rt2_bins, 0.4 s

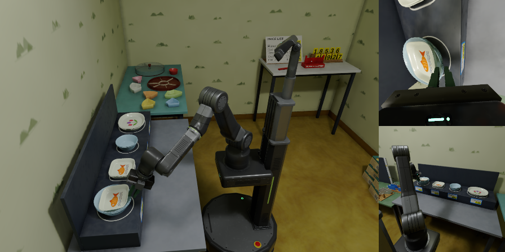R 632 358 174, 47 0 -88, -88 1 -47, 12. Base. Camera 439 1198 1055, -7 -84 -54, -100 8 -1

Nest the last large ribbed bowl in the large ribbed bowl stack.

0 135 128 143 119 140 130 227 128 128 128
